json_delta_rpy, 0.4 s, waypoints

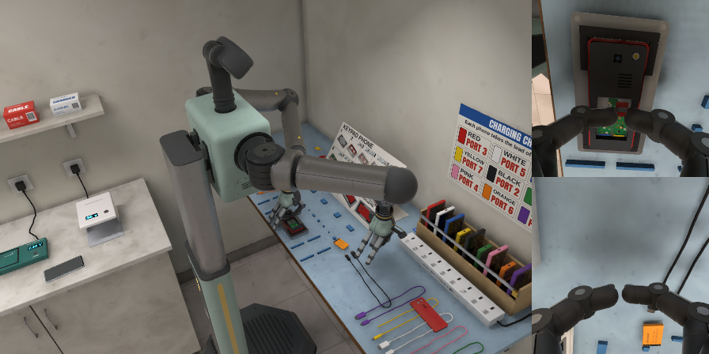R 456 -289 924, 0 1 -100, -97 -25 0, 2, tips 0 -11 129, 23 103 129, 0 9 130, -23 103 129. L 270 53 891, 1 1 -100, 100 1 1, 5, tips 0 13 129, 23 -91 138, 0 -10 130, -23 -91 138. Base. Camera -286 -1140 2066, 29 75 -59, 90 -43 -10

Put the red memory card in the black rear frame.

{"right": {"position": {"x": 0.6, "y": 1.1, "z": -0.4}, "rotation": {"roll": -0.6, "pitch": 0.4, "yaw": 0.2}, "thumb": {"thumb_x": 0.0, "thumb_y": -0.3, "thumb_z": 0.0}, "index": {"index_x": 0.0, "index_y": 0.3, "index_z": 0.2}, "middle": {"middle_x": 0.0, "middle_y": 0.3, "middle_z": 0.2}, "ring": {"ring_x": 0.0, "ring_y": -0.1, "ring_z": 0.1}}, "left": {"position": {"x": -7.9, "y": -7.3, "z": -4.0}, "rotation": {"roll": -0.1, "pitch": 0.1, "yaw": 0.0}, "grip": 0.00, "thumb": {"thumb_x": 0.0, "thumb_y": -2.0, "thumb_z": -0.4}, "index": {"index_x": 0.0, "index_y": -0.5, "index_z": -0.5}, "middle": {"middle_x": 0.0, "middle_y": 2.1, "middle_z": -0.9}, "ring": {"ring_x": 0.0, "ring_y": 0.8, "ring_z": -0.2}}, "base": {"forward": -0.4, "left": -0.5, "turn_left": 0.0}}
